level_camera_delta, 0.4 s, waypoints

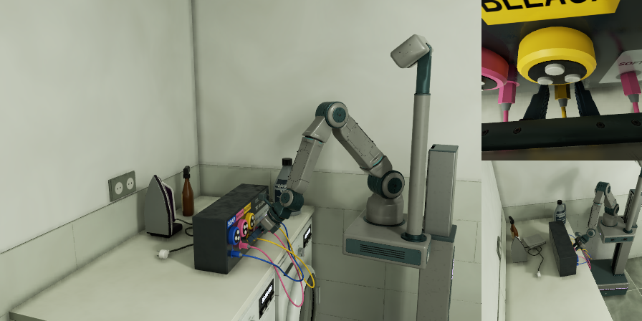R 32 632 1588, -65 72 25, 36 0 93, 36. Base. Camera 698, 0 20 98, 100 2 0

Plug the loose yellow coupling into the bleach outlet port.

R514484497501500502500 B500500500
